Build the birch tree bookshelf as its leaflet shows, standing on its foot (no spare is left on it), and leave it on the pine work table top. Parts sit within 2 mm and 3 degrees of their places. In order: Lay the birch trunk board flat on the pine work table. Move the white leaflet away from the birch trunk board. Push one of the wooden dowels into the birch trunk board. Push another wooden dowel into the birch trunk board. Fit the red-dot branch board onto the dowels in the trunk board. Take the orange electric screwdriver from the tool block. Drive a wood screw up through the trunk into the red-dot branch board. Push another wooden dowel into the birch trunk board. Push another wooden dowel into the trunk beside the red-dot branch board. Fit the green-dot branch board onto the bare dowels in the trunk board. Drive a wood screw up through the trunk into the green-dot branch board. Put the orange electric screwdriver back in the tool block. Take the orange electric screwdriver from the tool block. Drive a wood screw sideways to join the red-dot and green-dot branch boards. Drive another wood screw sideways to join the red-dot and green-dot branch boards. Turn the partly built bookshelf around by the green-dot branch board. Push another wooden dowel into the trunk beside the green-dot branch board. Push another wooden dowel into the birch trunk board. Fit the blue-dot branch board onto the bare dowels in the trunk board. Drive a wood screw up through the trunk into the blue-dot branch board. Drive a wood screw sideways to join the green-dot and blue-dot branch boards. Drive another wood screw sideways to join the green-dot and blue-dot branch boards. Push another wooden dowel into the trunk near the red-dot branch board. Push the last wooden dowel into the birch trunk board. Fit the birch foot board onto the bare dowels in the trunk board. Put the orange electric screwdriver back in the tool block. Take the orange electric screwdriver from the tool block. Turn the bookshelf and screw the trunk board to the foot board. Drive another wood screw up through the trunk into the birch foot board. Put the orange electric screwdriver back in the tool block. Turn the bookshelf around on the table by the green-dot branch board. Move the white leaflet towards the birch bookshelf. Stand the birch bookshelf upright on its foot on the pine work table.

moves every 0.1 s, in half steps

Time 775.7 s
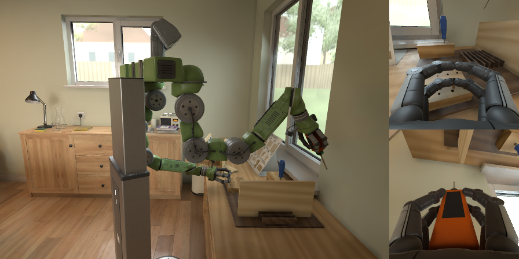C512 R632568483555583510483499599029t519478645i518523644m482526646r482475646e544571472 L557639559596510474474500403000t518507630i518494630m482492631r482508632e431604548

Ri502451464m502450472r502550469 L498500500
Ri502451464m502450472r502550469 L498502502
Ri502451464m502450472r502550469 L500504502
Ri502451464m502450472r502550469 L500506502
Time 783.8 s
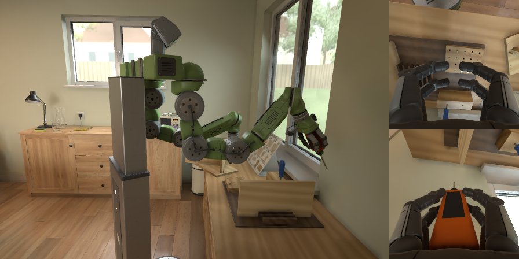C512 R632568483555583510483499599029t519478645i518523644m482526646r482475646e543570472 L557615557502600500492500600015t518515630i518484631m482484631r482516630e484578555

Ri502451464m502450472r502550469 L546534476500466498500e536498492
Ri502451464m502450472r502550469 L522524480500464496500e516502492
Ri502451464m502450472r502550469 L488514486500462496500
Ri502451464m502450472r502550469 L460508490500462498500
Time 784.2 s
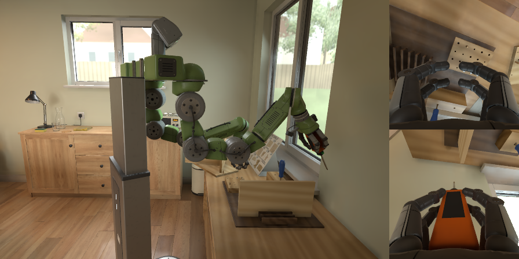C512 R633569483555583510483499599029t519478645i518523644m482526646r482475646e543570472 L565622552503600501468499595015t518515630i518484631m482484631r482516630e487578553

Ri502451464m502450472r502550469 L440506492500462498500
Ri502451464m502450472r502550469 L432508492500462498500
Ri502451464m502450472r502550469 L436516488498462500500
Ri502451464m502450472r502550469 L448526484498462502500
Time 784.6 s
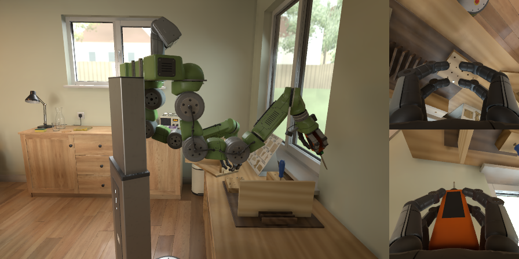C512 R632568483555583510483499599029t519478645i518523644m482526646r482475646e543570472 L552624550504600502440501580015t518515630i518484631m482484631r482516630e474580553

Ri502451464m502450472r502550469 L466538482500462502500
Ri502451464m502450472r502550469 L484546484500464500500
Ri502451464m502450472r502550469 L502552488500464500500
Ri502451464m502450472r502550469 L514552496500462500500
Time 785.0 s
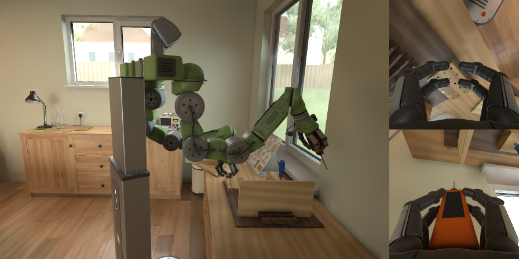C512 R632568483555583510483499599029t519478645i518523644m482526646r482475646e543570472 L548634547502600503420500561015t518515630i518484631m482484631r482516630e471583552

Ri502451464m502450472r502550469 L522548510500462500500
Ri502451464m502450472r502550469 L522540524498464498500
Ri502451464m502450472r502550469 L520532536498466498500
Ri502451464m502450472r502550469 L514522540500468498500
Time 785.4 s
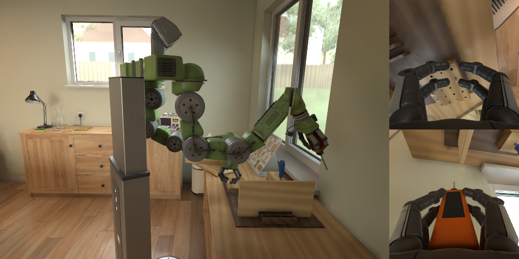C512 R633569483555583510483499599029t519478645i518523644m482526646r482475646e543570472 L553643551501600503407500537015t518515630i518484631m482484631r482516630e475585553

Ri502451464m502450472r502550469 L508512534500476498500
Ri502451464m502450472r502550469 L504506522500486498500
Ri502451464m502450472r502550469 L500502512
Ri502451464m502450472r502550469
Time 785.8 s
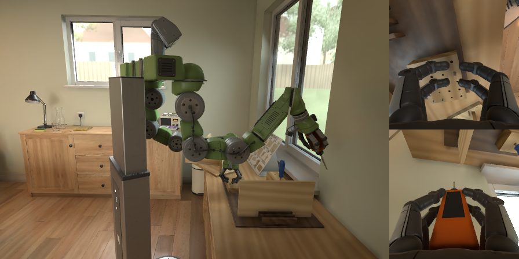C512 R632568483555583510483499599029t519478645i518523644m482526646r482475646e543570472 L555645556501600503403500526015t518515630i518484631m482484631r482516630e477585554

Ri502451464m502450472r502550469
Ri502451464m502450472r502550469
Ri502451464m502450472r502550468 L498500500
Ri502451464m502450472r502550468 L496504502500498500500
Ri502451464m502450472r502550469 L496510502
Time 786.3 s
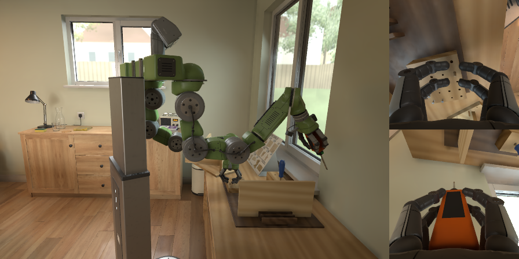C512 R632568483555583510483499599029t519478645i518523644m482526646r482475646e543570472 L555646556501600503403500525015t518515630i518484631m482484631r482516630e477585554

Ri502451464m502450472r502550469 L496514502
Ri502451464m502450472r502550469 L496514502
Ri502451464m502450472r502550468 L496512504
Ri502451464m502450472r502550468 L496510502
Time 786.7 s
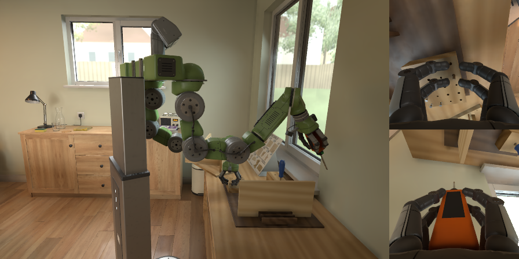C512 R632568483555583510483499599029t519478645i518523644m482526646r482475646e543570472 L554649556501600503403500525015t518515630i518484631m482484631r482516630e476586554

Ri502451464m502450472r502550469
Ri502451464m502450472r502550469 L498502500
Ri502451464m502450472r502550469 Lt500499500i500501500m500501500
Ri502451464m502450472r502550468 Lt500495500i500505500m500505500r500495500
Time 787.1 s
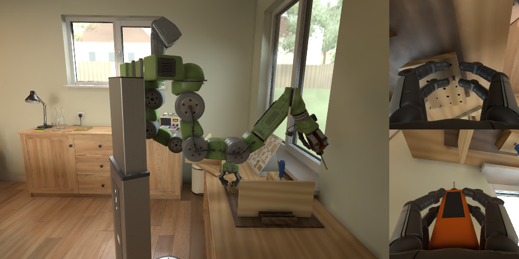C512 R632568483555583510483499599029t519478645i518523644m482526646r482475646e543570472 L554650556501600503403500525015t518515630i518484631m482485631r482516630e476586554

Ri502451464m502450472r502550468
Ri502451464m502450472r502550469 Lt500496500i500505500m500505500
Ri502451464m502450472r502550469 Lt500497500i500505500m500505500r500495500
Ri502451464m502450472r502550469 Lt500497501i500505500m500505500r500495501
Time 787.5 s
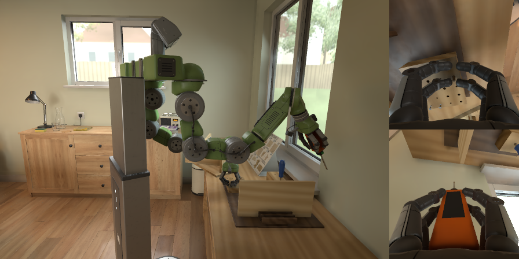C512 R632568483555583510483499599029t519478645i518523644m482526646r482475646e543570472 L554650556501600503403500525004t518510630i518490631m482490631r482511630e476586554

Ri502451464m502450472r502550468 Lt500497500i500505500m500505500r500495500
Ri502451464m502450472r502550468 Lt500496500i500505500m500504500r500495500
Ri502451464m502450472r502550468 Lt500500499i500501499m500502499r500498499
Ri502451464m502450472r502550469 L496498500t500499498i500503497m500505497r500495497
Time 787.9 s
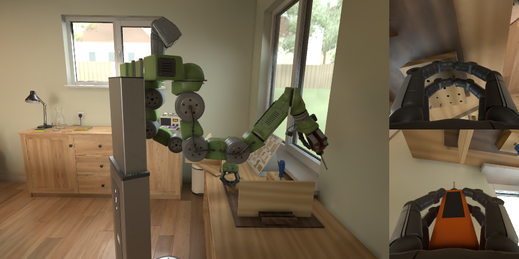C512 R632568483555583510483499599029t519478645i518523644m482526646r482475646e543570472 L555650556501600503403500525000t518507631i518494631m482492632r482508632e476586554

Ri502451464m502450472r502550469 L496494500i500502497m500504497r500496497
Ri502451464m502450472r502550468 L498488500t500498498i500504497m500506496r500495496
Ri502451464m502450472r502550468 L498482502t500499500i500502499m500504497r500496497
Ri502451464m502450472r502550468 L496482502
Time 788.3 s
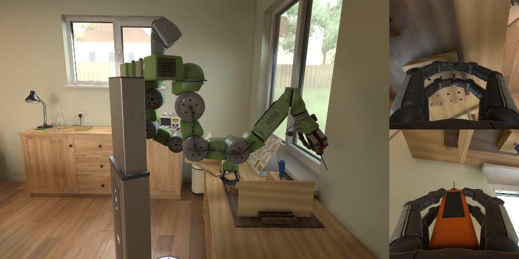C512 R633568483555583510483499599029t519478645i518523644m482526646r482475646e543570472 L555648556501600503403500525000t518507629i518494629m482492631r482509631e476586554

Ri502451464m502450472r502550469 L496482500
Ri502451464m502450472r502550469 L498486500r500496498
Ri502451464m502450472r502550468 L498490500
Ri502451464m502450472r502550468
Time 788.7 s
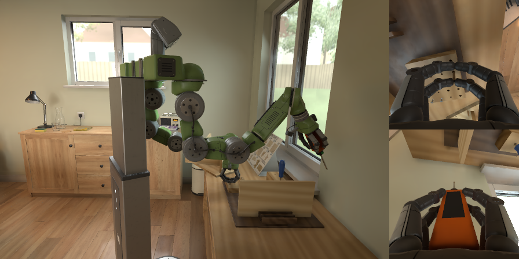C512 R632568483555583510483499599029t519478645i518523644m482526646r482475646e543570472 L554645556501600503403500525000t518508630i518494630m482492631r482509631e476585554

Ri502451464m502450472r502550468
Ri502451464m502450472r502550469
Ri502451464m502450472r502550469
Ri502451464m502450472r502550468
Ri502451464m502450472r502550468 L498480502
Ri502451464m502450472r502550468 L498454502
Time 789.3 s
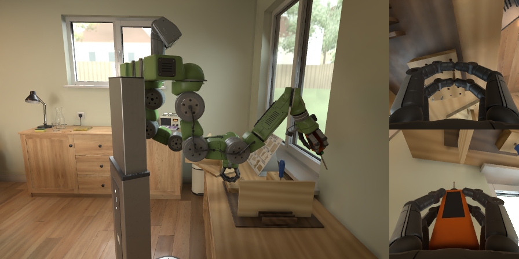C512 R633568483555583510483499599029t519478645i518523644m482526646r482475646e543570472 L554642556501600503403500525000t518508630i518494630m482492631r482509631e476584554

Ri502451464m502450472r502550469 L498426500
Ri502451464m502450472r502550469 L496406500e512470500
Ri502451464m502450472r502550468 L496394500
Ri502451464m502450472r502550468 L498390500
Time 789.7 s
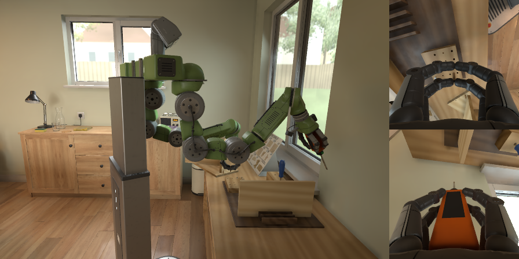C512 R632568483555583510483499599029t519478645i518523644m482526646r482475646e543570472 L554623556502600503403501525000t518508630i518494630m482492631r482509631e477578554

Ri502451464m502450472r502550468 L498390502
Ri502451464m502450472r502550468 L500392504500498502500
Ri502451464m502450472r502550468 L504408516500492502500e528446504
Ri502451464m502450472r502550468 L512430532500484502500
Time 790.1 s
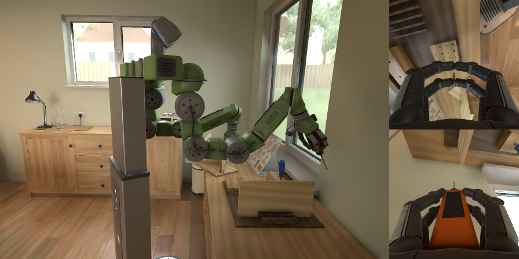C512 R632568483555583510483499599029t519478645i518523644m482526646r482475646e543570472 L555602558501600503402500521000t518508630i518494630m482492631r482509631e480565555

Ri502451464m502450472r502550468 L524456552500476500500
Ri502451464m502450472r502550468 L532478568500470500500
Ri502451464m502450472r502550468 L534492582500466500500
Ri502451464m502450472r502550468 L530498588500464500500
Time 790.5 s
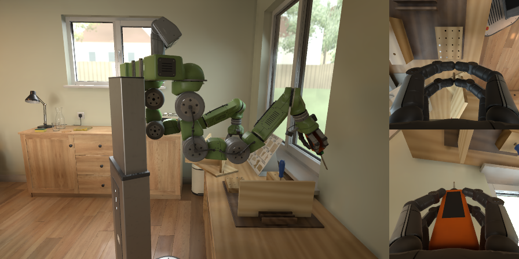C512 R633568483555583510483499599029t519478645i518523644m482526646r482475646e543570472 L562598573499600503400499499000t518508630i518494630m482492631r482509631e488559560

Ri502451464m502450472r502550468 L528498592500462498500
Ri502451464m502450472r502550468 L524498596502462498500
Ri502451464m502450472r502550468 L520498598502462498500
Ri502451464m502450472r502550468 L516498600502462498500
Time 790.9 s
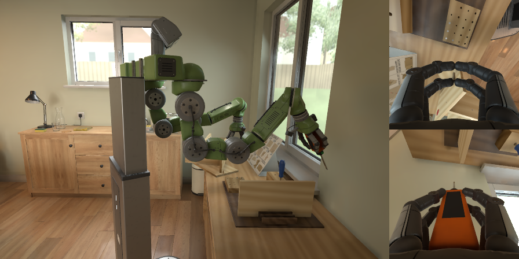C512 R632568483555583510483499599029t519478645i518523644m482526646r482475646e543570472 L568598593498600503404499471000t518508630i518494630m482492631r482509631e496556569

Ri502451464m502450472r502550468 L512498602502462498500
Ri502451464m502450472r502550468 L508500604502462498500
Ri502451464m502450472r502550468 L504512596502466498500
Ri502451464m502450472r502550468 L500526582502472498500
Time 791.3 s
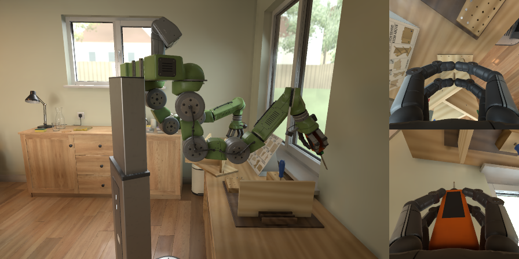C512 R633568483555583510483499599029t519478645i518523644m482526646r482475646e543570472 L570600614497600502415499448000t518508630i518494630m482492631r482509631e502552579

Ri502451464m502450472r502550468 L498552558502482498500
Ri502451464m502450472r502550468 L498576532502490496500
Ri502451464m502450473r502550469 L496598512
Ri502451464m502450473r502550469 L496606504502498498500
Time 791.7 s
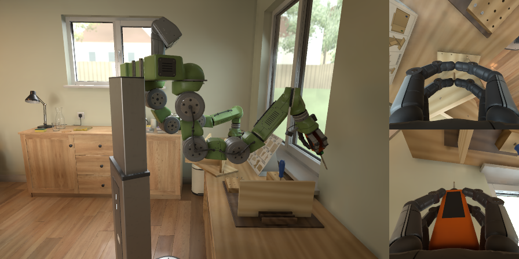C512 R632568483555583510483499599029t519478645i518523644m482526646r482475646e543570472 L570616620498600502419499442000t518508630i518494630m482492631r482509631e502558583

Ri502451464m502450472r502550469 L496610500
Ri502451464m502450472r502550469 L498610500
Ri502451464m502450472r502550469 L498608498
Ri502451464m502450472r502550469 L498600498
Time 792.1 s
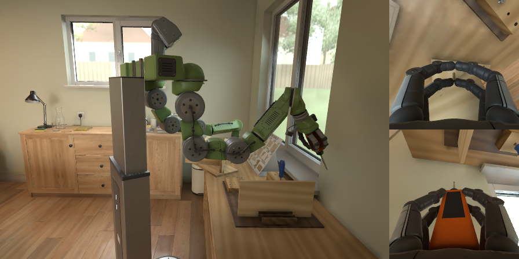C512 R632568483555583510483499599029t519478645i518523644m482526646r482475646e543570472 L570639620497600502419499441000t518508630i518494630m482492631r482509631e503567584

Ri502451464m502450472r502550469 L496582498
Ri502451464m502450472r502550469 L496556500
Ri502451464m502450472r502550469 L496532498
Ri502451464m502450472r502550469
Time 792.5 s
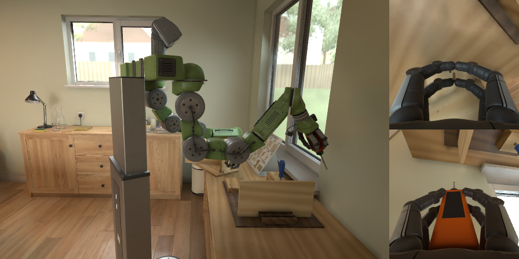C512 R632568483555583510483499599029t519478645i518523644m482526646r482475646e543570472 L570649620498600503419500441000t518508630i518494630m482492631r482509631e503571584

Ri502451464m502450472r502550469
Ri502451464m502450472r502550469 L496500500
Ri502451464m502450472r502550469
Ri502451464m502450472r502550469
Ri502451464m502450472r502550469
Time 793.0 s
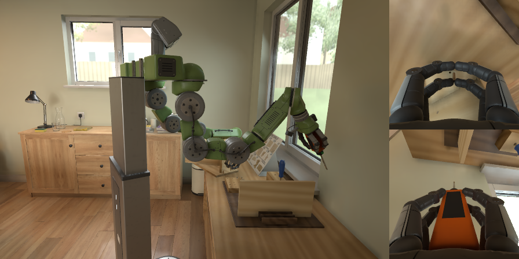C512 R632568483555583510483499599029t519478645i518523644m482526646r482475646e543570472 L570650620498600503419500442000t518508630i518494630m482492631r482509631e503571584

Ri502451464m502450472r502550469
Ri502451464m502450472r502550469
Ri502451464m502450472r502550469
Ri502451464m502450472r502550469 L498498500
Ri502451464m502450472r502550469 L500498504
Ri502451464m502450472r502550469 L502500508
Ri502451464m502450472r502550469 L502502510
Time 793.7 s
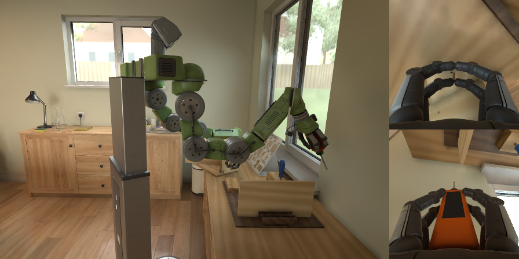C512 R632568483555583510483499599029t519478645i518523644m482526646r482475646e543570472 L571650621498600503419500442000t518508630i518494630m482492631r482509631e504571585

Ri502451464m502450472r502550469 L500502508500502500500
Ri502451464m502450472r502550469 L500502506
Ri502451464m502450472r502550469 L498504504
Ri502451464m502450472r502550469 L498504502
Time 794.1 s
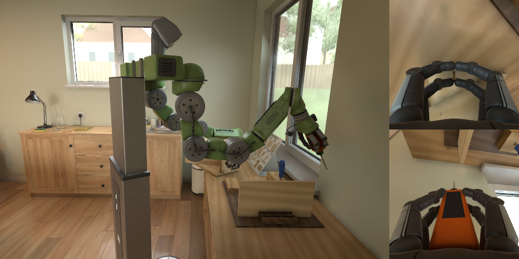C512 R632568483555583510483499599029t519478645i518523644m482526646r482475646e543570472 L571651623498600503418500442000t518508630i518494630m482492631r482509631e506569586

Ri502451464m502450472r502550469 L496504500
Ri502451464m502450472r502550469
Ri502451464m502450472r502550469 L496502498
Ri502451464m502450472r502550469 L496502500
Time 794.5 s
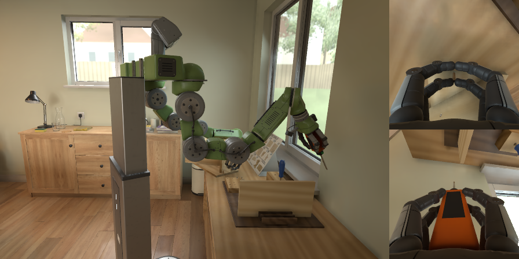C512 R632568483555583510483499599029t519478645i518523644m482526646r482475646e543570472 L571652623498600503418500442000t518508630i518494630m482492631r482509631e506569586

Ri501451464m502450472r502550469 L496502500
Ri501451464m502450472r502550469 L496502500
Ri501451464m502450472r502550469 L496500500
Ri501451464m502450472r502550469 L496500500
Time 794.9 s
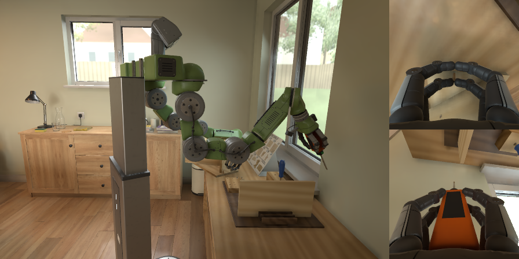C512 R632568483555583510483499599029t519478645i518523644m482526646r482475646e543570472 L571653623498600503418500442000t518508630i518494630m482492631r482509631e506569586

Ri501451464m502450472r502550469
Ri501451464m502450472r502550469
Ri501451464m502450472r502550469
Ri501451464m502450472r502550469
Ri501451464m502450472r502550469
Ri501451464m502450472r502550469
Ri501451464m502450472r502550469 L496500500
Ri501451464m502450472r502550469
Ri501451464m502450472r502550469 L496502500
Ri501451464m502450472r502550469
Ri501451464m502450472r502550469 L496502500
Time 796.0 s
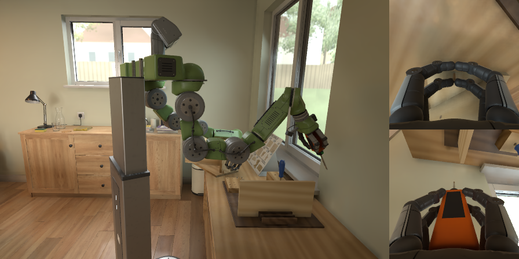C512 R632568483555583510483499599029t519478645i518523644m482526646r482475646e543570472 L571653623498600503418500442000t518508630i518494630m482492631r482509631e506569586

Ri501451464m502450472r502550469 Lt500500499i500501499m500503498r500497498
Ri501451464m502450472r502550469 Lt500503500i500497500m500499499r500500499
Ri501451464m502450472r502550469 Lt500506501i500493501m500495500r500504500
Ri501451464m502450472r502550469 Lt500506501i500492501m500493500r500505500
Ri501451464m502450472r502550469 Lr500506501
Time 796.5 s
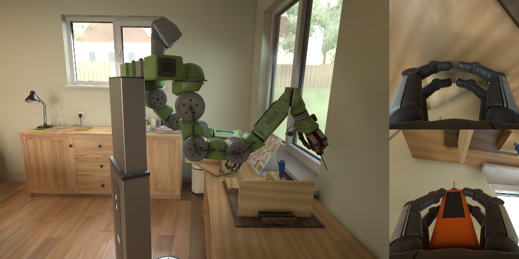C512 R633568483555583510483499599029t519478645i518523644m482526646r482475646e543570472 L571654623498600503418500442010t518513631i518488631m482488630r482512630e506569586

Ri501451464m502450472r502550469 Lr500503500
Ri501451464m502450472r502550469 L496498498
Ri501451464m502450472r502550469
Ri501451464m502450472r502550469 L496496498
Ri501451464m502450472r502550469 L496490500
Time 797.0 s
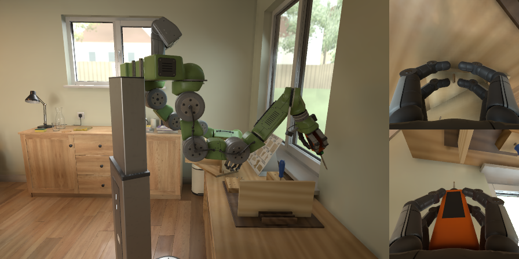C512 R632568483555583510483499599029t519478645i518523644m482526646r482475646e543570472 L571654623498600503418500442013t518514631i518486631m482485630r482514630e506570586

Ri501451464m502450472r502550469 L496488500e498504498
Ri501451464m502450472r502550469 L498488500
Ri501451464m502450472r502550469 L496490498
Ri501451464m502450472r502550469 L496490498
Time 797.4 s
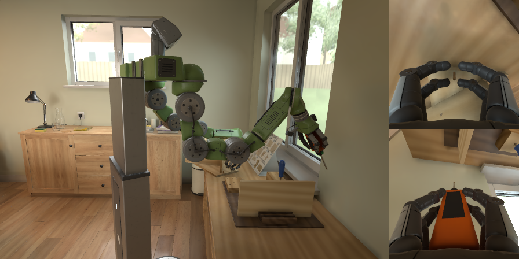C512 R632568483555583510483499599029t519478645i518523644m482526646r482475646e543571472 L571652623498600503418500442013t518514631i518486631m482485630r482514630e506570586

Ri501451464m502450472r502550469 L494494498
Rt499534482i501451464m502450472r502550469
Ri501451464m502450472r502550469
Ri501451464m502450471r502550468 Lt500496500i500503500m500502500r500497500
Ri501451464m502450471r502550468 L498498500t500494500i500505500m500505500r500495500
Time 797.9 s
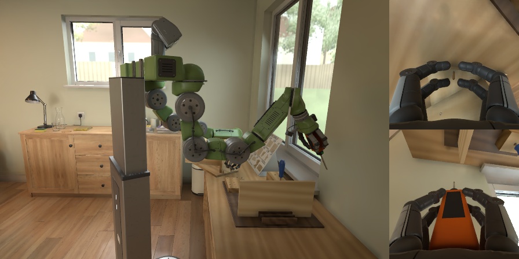C512 R632568483555583510483499599029t519478645i518523644m482526646r482475646e543571472 L571651623498600503418500442012t518514631i518486631m482485630r482514630e505570586

Ri501451464m502450472r502550469 Li500505500
Ri501451464m502450472r502550469 Lt500496500i500505500m500505500r500495500
Ri501451464m502450472r502550469 Lt500497500i500505500m500505500r500495500
Ri501451464m502450471r502550468 Lt500496500i500505500m500505500r500495500
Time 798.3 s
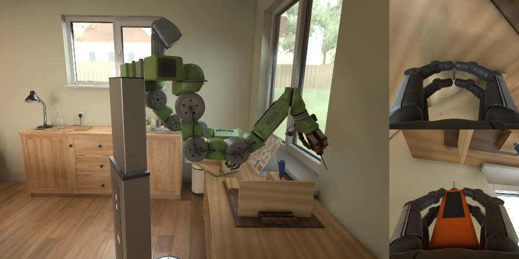C512 R632568483555583510483499599029t519478645i518523644m482526646r482475646e543571472 L571651623498600503418500442000t518508631i518492631m482491630r482508631e505570586

Ri501451464m502450471r502550468 Lm500505500r500496500
Ri501451464m502450471r502550468 L496502500t500498498i500504497m500503498r500496498
Ri501451464m502450472r502550469 L496508500t500498498i500505497m500504498
Ri501451464m502450472r502550469 L496510500r500496498
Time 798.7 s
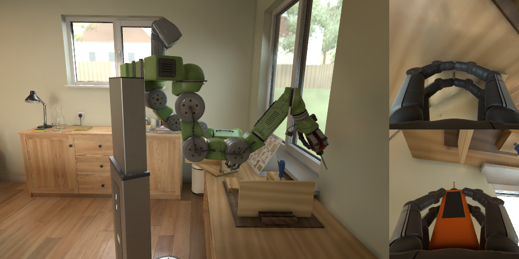C512 R632568483555583510483499599029t519478645i518523644m482526646r482475646e543571472 L571652623498600503418500442000t518506631i518494631m482493630r482506631e506570586

Ri501451464m502450471r502550468 L496512500i500505498r500496498
Ri501451464m502450471r502550468 L494514498
Ri501451464m502450471r502550468 L494516498
Ri501451464m502450472r502550469 L494518498i500504498
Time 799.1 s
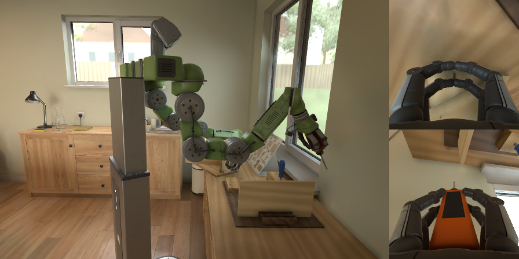C512 R632568483555583510483499599029t519478645i518523644m482526646r482475646e543571472 L571653623498600504418500442000t518506631i518494631m482494630r482506629e506570586

Ri501451464m502450472r502550469 L494518498
Ri501451464m502450471r502550468 L494518498i500503498m500502500r500497500
Ri501451464m502450471r502550468 Lt500498499m500502500
Ri501451464m502450471r502550468
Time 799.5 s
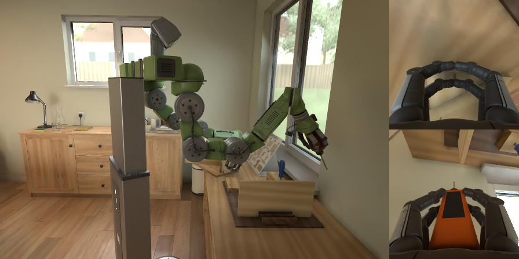C512 R632568483555583510483499599029t519478645i518523644m482526646r482475646e543571472 L571654623498600504418500442000t518506631i518494631m482494628r482506628e507570586

Ri501451464m502450471r502550468 L494514498
Ri501451464m502450471r502550468 Lt500499499
Ri501451464m502450471r502550468 Li500503498m500501501r500497501
Ri501451464m502450471r502550468 L494510498
Ri501451464m502450471r502550468 L494498498
Ri501451464m502450471r502550468 L494482498
Ri501451464m502450471r502550468 L496458496m500501500r500498500
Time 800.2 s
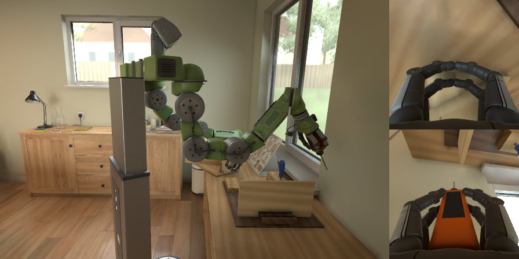C512 R633569483555583510483499599029t519478645i518523644m482526646r482475646e543571472 L571653623498600503418500442000t518507631i518494631m482493630r482506630e506570586

Ri501451464m502450471r502550468 L496436496
Ri501451464m502450471r502550468 L498420492i500502498
Ri501451464m502450471r502550468 L500408492
Ri501451464m502450471r502550468 L504398490
